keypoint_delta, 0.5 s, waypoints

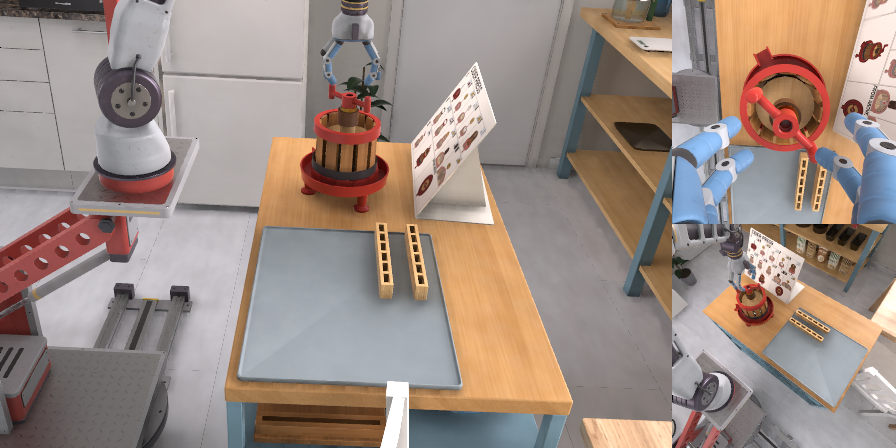R 61 548 1540, 0 100 3, 100 0 9, 99, tips 18 -49 147, 18 67 149, -18 39 146, -18 -40 146. Base. Camera 859, 3 53 85, 100 -5 0

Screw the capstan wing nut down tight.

R502512504516500476484500508t500503500i500489498m500505500r500495500 B500501500
